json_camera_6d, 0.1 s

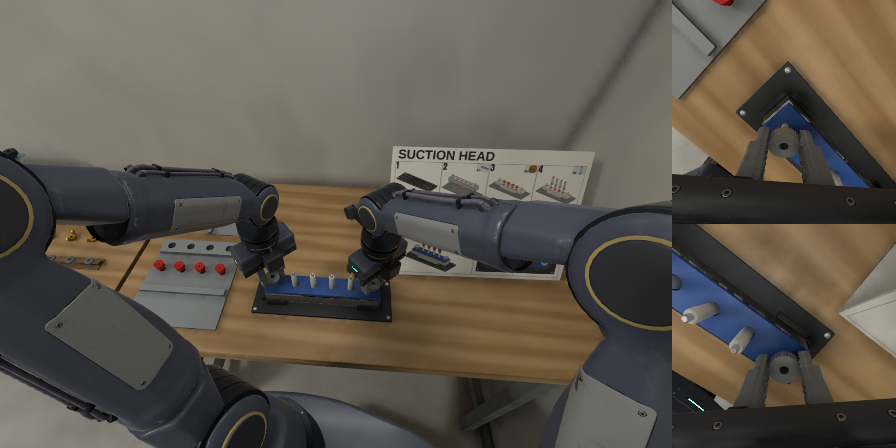R 78 126 646, 0 67 74, 79 -46 42, 29. L -135 110 647, 0 67 74, 79 -45 41, 28. Base. Camera 632, 0 -67 -74
{"right": {"position": [0.078, 0.126, 0.646], "rotation": [-0.618, -0.587, 0.523, 0.786, -0.458, 0.415], "gripper": 0.029}, "left": {"position": [-0.135, 0.110, 0.647], "rotation": [-0.613, -0.588, 0.527, 0.790, -0.454, 0.411], "gripper": 0.028}, "base": [0.000, 0.000, 0.000]}

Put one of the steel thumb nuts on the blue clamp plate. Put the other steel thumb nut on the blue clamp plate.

{"right": {"position": [0.077, 0.126, 0.646], "rotation": [-0.618, -0.586, 0.523, 0.786, -0.457, 0.417], "gripper": 0.001}, "left": {"position": [-0.135, 0.112, 0.649], "rotation": [-0.613, -0.589, 0.527, 0.790, -0.455, 0.411], "gripper": 0.000}, "base": [0.000, 0.000, 0.000]}
